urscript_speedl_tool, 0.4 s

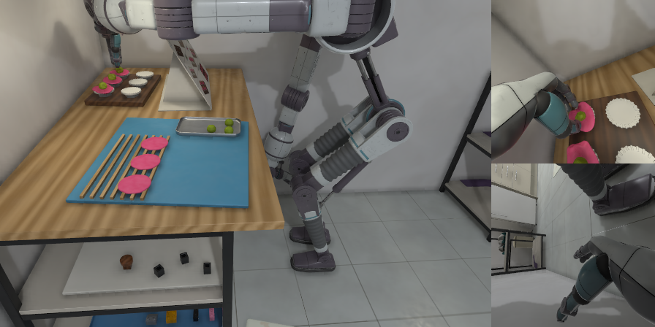R 404 1075 1569, 83 -1 56, 44 62 -65, 119, tips 21 -14 152, 30 130 154, 6 130 155. L -518 391 1363, 1 100 0, 38 0 -93, 30, tips 22 -33 153, 34 -83 154, 9 -83 154. Base. Camera 1306, 2 54 84, 100 -3 0

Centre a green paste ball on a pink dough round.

speedl(in_tool([0.000, 0.000, 0.000, 0.00, 0.00, 0.00]), a=5) # right
rq_move(0) # right
set_thumb([0.000, 0.000, 0.000]) # right
set_index([0.000, 0.000, 0.000]) # right
set_middle([0.000, 0.000, 0.000]) # right
speedl(in_tool([0.006, -0.002, 0.055, 0.00, -0.01, 0.00]), a=5) # left
rq_move(199) # left
set_thumb([0.000, -0.008, 0.000]) # left
set_index([0.000, 0.003, 0.000]) # left
set_middle([0.000, 0.003, 0.000]) # left
set_base([0.000, 0.000, 0.000])
